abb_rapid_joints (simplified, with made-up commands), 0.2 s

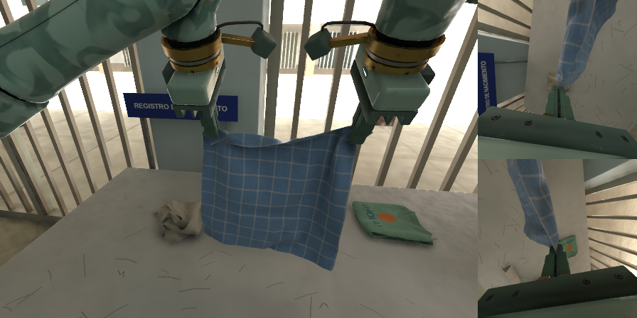R joints 155 25 -111 90 -100 97 -60, 583 -124 330, 45 -2 -89, 89 1 45, 2. L joints 126 24 -70 90 135 -137 25, 581 109 331, 46 0 -89, -89 1 -46, 2. Torso joints 187. Base. Head 8 26. Camera 228 13 449, 89 13 -44, 14 -99 0
T_ROB_R: MoveAbsJ [154.7,25.3,-110.7,90.1,-100.1,97.1,-60.5], v10, fine, tool0;
T_ROB_R: g_MoveTo 1.8;
T_ROB_L: MoveAbsJ [126.3,24.1,-70.0,90.2,135.0,-136.5,24.9], v10, fine, tool0;
T_ROB_L: g_MoveTo 2.1;
Set_torso [186.6];
Set_base [0.0,0.0,0.0];
Set_head [8.0,26.0];

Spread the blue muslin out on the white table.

T_ROB_R: MoveAbsJ [152.4,24.4,-111.1,86.1,-101.4,94.5,-62.1], v150, fine, tool0;
T_ROB_R: g_MoveTo 0.0;
T_ROB_L: MoveAbsJ [122.3,22.1,-66.0,86.4,128.7,-137.7,21.4], v150, fine, tool0;
T_ROB_L: g_MoveTo 0.0;
Set_torso [187.9];
Set_base [0.0,0.1,0.0];
